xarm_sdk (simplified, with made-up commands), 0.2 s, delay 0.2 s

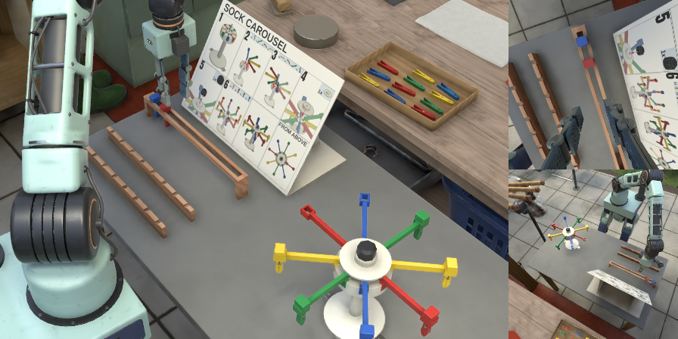R 448 408 164, -1 -1 -100, 100 3 -1, 36. Base. Camera -121 -688 1152, 41 57 -71, 82 -58 0
arm.set_servo_cartesian([448.3, 407.6, 164.3, -179.5, 0.6, 91.9])
arm.set_gripper_position(224)
base.move(0.0, 0.0, 0.0)

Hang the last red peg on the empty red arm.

arm.set_servo_cartesian([456.0, 476.8, 121.2, -179.9, 0.2, 94.2])
base.move(0.0, 0.2, 0.0)
